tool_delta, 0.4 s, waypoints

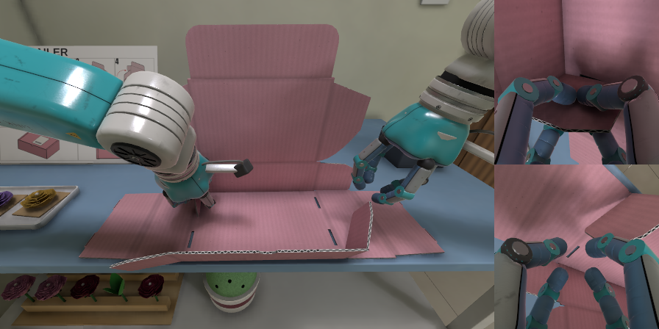R 194 195 251, -24 96 14, -96 -25 9, 27, tips 0 -20 123, 19 0 123, 0 20 123, -20 0 123. L -95 248 305, -2 83 55, 72 40 -57, 5, tips 0 10 117, 10 0 116, 0 -8 116, -7 0 116. Base. Head 0 32. Camera 288, 0 53 85, 100 0 0

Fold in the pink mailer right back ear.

R479469513475501568501t500500500i500500500m500501500r500500499 L493504509499498500496t500491494i482500488m500516489r516500489 B500500500
